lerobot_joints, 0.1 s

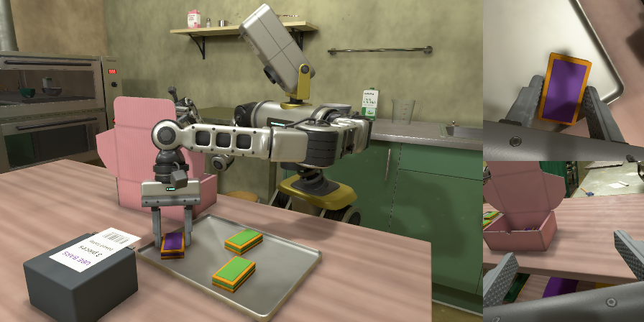R joints -8 38 66 124 -69 86 -33, 324 -385 1027, 78 61 -15, 62 -78 7, 110. L joints 94 21 -89 61 -99 95 98, 587 173 875, 10 16 -98, 86 -52 0, 47. Torso joints 289. Base. Camera 854 703 1201, -62 -74 -27, -77 64 1
{"right_j1.pos": -7.8, "right_j2.pos": 38.1, "right_j3.pos": 66.3, "right_j4.pos": 123.8, "right_j5.pos": -68.6, "right_j6.pos": 86.2, "right_j7.pos": -33.2, "right_grip.pos": 100, "left_j1.pos": 93.5, "left_j2.pos": 20.9, "left_j3.pos": -88.9, "left_j4.pos": 61.3, "left_j5.pos": -99.3, "left_j6.pos": 95.2, "left_j7.pos": 98.5, "left_grip.pos": 43, "t1.pos": 289.4, "forward.pos": 0.0, "left.pos": 0.0, "turn_left.pos": 0.0}

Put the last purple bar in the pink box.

{"right_j1.pos": -7.8, "right_j2.pos": 38.1, "right_j3.pos": 66.3, "right_j4.pos": 123.8, "right_j5.pos": -68.6, "right_j6.pos": 86.2, "right_j7.pos": -33.2, "right_grip.pos": 100, "left_j1.pos": 93.5, "left_j2.pos": 20.9, "left_j3.pos": -88.8, "left_j4.pos": 61.3, "left_j5.pos": -99.2, "left_j6.pos": 95.3, "left_j7.pos": 98.5, "left_grip.pos": 40, "t1.pos": 289.4, "forward.pos": -0.2, "left.pos": 0.0, "turn_left.pos": 0.0}
